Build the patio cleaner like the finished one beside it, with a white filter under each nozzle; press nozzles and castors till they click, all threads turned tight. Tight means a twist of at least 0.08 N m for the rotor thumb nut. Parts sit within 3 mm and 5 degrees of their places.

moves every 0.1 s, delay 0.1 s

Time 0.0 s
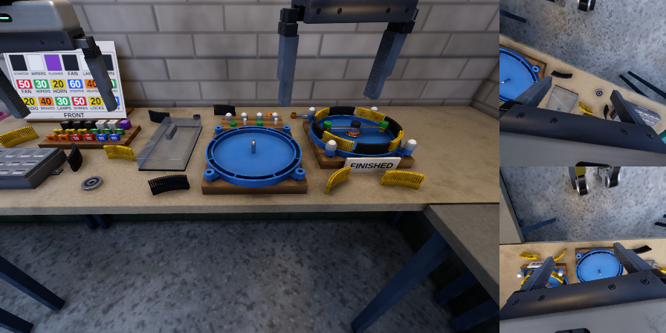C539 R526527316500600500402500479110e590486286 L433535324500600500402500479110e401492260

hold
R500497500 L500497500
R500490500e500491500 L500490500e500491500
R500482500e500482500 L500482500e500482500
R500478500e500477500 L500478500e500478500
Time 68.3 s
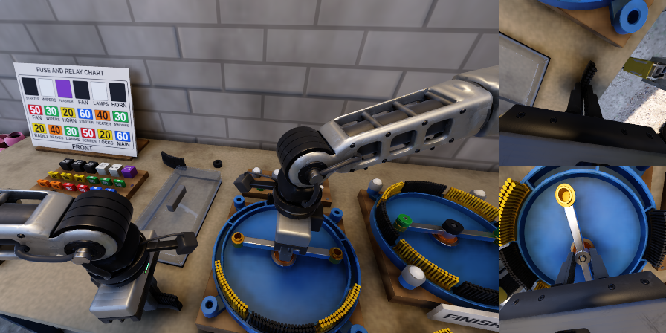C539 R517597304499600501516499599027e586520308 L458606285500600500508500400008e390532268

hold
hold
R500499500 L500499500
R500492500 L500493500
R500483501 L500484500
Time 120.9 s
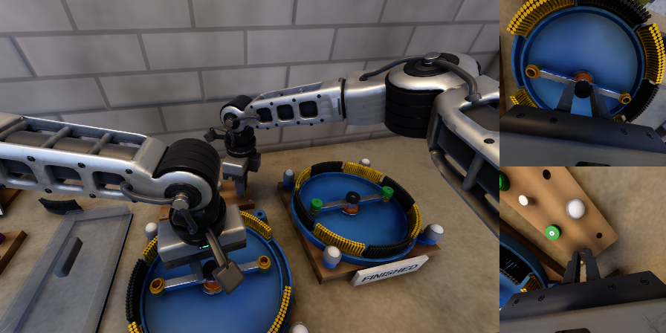C539 R495602349500600500529500596011e555526316 L485593292500600500402500479029e414524285

L500500501500561500500
L500500501500561500500
L500500501500561500500
L500500500500557500500
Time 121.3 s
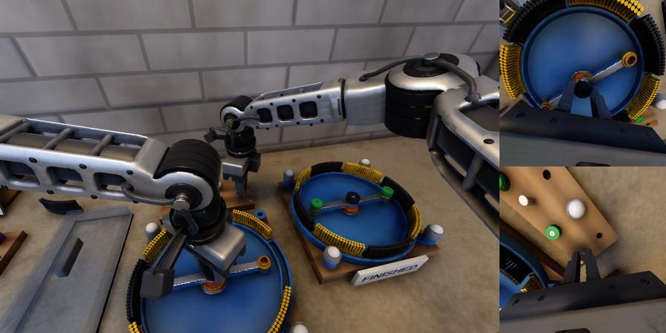C539 R495602349500600500529500596011e555526316 L485593292500600500423500563029e414525285

L500500500500537500500e500500500
hold
hold
hold
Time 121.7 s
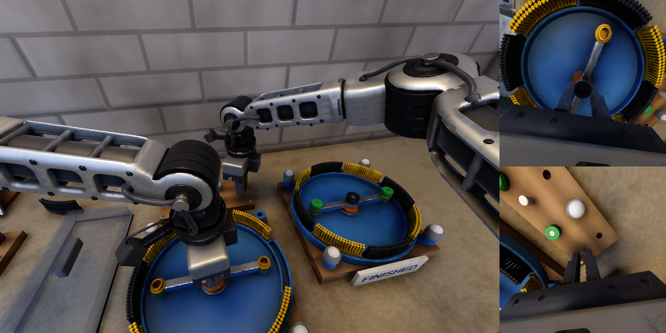C539 R495602349500600500529500596011e555526316 L484594292500600500467500594029e414526285

L500500500500500500510
L500500500500500500506
hold
hold
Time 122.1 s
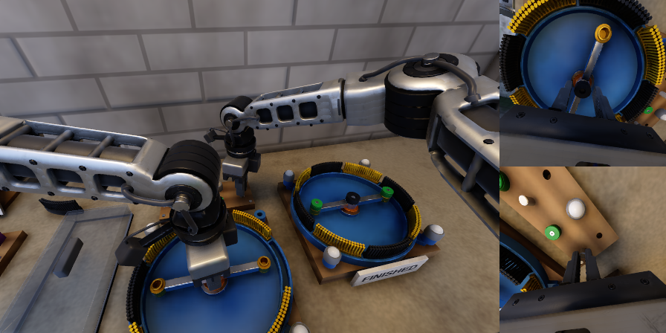C539 R495603349500600500529500596011e555526316 L485594292500600500467500594035e414526285

L500500500500487500500
L500500500500463500500
L500500500500446499500e499497499
L500500500500440499500
